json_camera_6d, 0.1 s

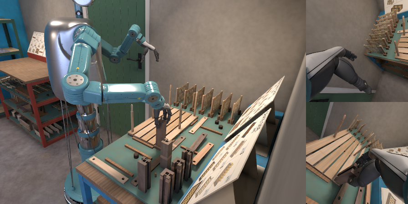R 42 100 953, -1 91 42, 60 -33 73, 46, tips 15 16 124, 21 77 126, 4 76 125. L -22 -292 1397, -2 91 42, -93 15 -35, 96, tips 15 12 123, 21 -106 124, 4 -106 125. Base. Camera 655, 2 -90 -43
{"right": {"position": [0.042, 0.100, 0.953], "rotation": [-0.798, -0.260, 0.544, 0.603, -0.331, 0.726], "gripper": 0.046, "thumb": [0.015, 0.016, 0.124], "index": [0.021, 0.077, 0.126], "middle": [0.004, 0.076, 0.125]}, "left": {"position": [-0.022, -0.292, 1.397], "rotation": [0.378, 0.397, -0.836, -0.926, 0.146, -0.349], "gripper": 0.096, "thumb": [0.015, 0.012, 0.123], "index": [0.021, -0.106, 0.124], "middle": [0.004, -0.106, 0.125]}, "base": [0.000, 0.000, 0.000]}

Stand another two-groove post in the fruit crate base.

{"right": {"position": [0.042, 0.098, 0.952], "rotation": [-0.798, -0.260, 0.544, 0.603, -0.331, 0.726], "gripper": 0.047, "thumb": [0.015, 0.016, 0.124], "index": [0.021, 0.078, 0.126], "middle": [0.004, 0.078, 0.125]}, "left": {"position": [-0.022, -0.292, 1.397], "rotation": [0.378, 0.398, -0.836, -0.926, 0.146, -0.349], "gripper": 0.096, "thumb": [0.015, 0.012, 0.123], "index": [0.021, -0.106, 0.124], "middle": [0.004, -0.106, 0.125]}, "base": [0.000, 0.000, 0.000]}
